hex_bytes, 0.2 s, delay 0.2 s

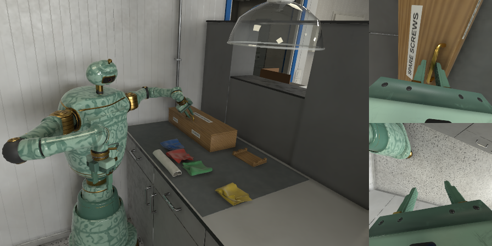R -302 604 896, 0 100 1, 87 1 -50, 68. L 72 588 1783, 50 82 28, -71 58 -40, 23. Base. Camera 1644, 2 34 94, 100 -5 0

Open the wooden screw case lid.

80080080080080080060F800800800800800800D8F800800800
